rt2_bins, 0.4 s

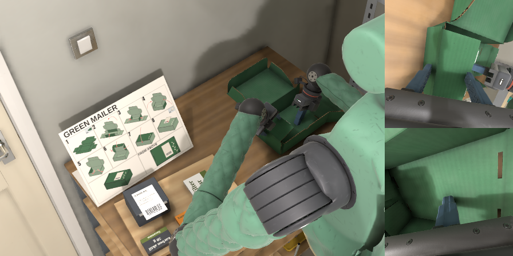R 664 -293 15, -6 41 -91, 14 -90 -41, 0. L 651 -155 92, 18 -52 -83, 11 -83 55, 68. Base. Camera -336 614 1515, 60 -28 -75, -49 -87 -7

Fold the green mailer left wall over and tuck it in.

0 128 128 128 128 128 128 255 130 127 122 164 127 132 107 128 128 128
